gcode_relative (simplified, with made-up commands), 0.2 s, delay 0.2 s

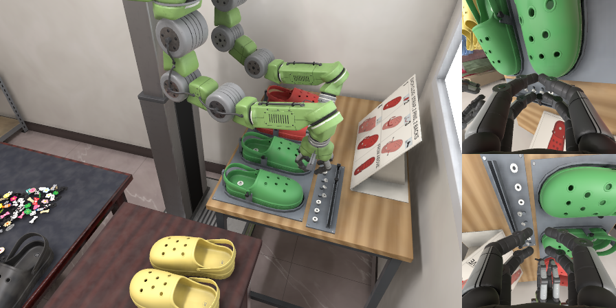R 504 -221 154, -4 31 -95, -100 3 5, 18, tips 18 -17 146, 18 17 146, -18 18 147, -18 -18 147. L 483 -57 108, -10 -55 -83, 16 81 -56, 0, tips 18 5 146, 18 -8 146, -18 -11 147, -18 14 147. Base. Camera 549 -1043 898, -28 70 -66, 94 34 -3

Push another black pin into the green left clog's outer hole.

T1 G91 G1 X0.0 Y0.0 Z0.0 A0.0 B0.0 C0.0 S18.3
T2 G91 G1 X-20.9 Y16.8 Z1.9 A3.1 B-6.2 C-12.4 S0.3
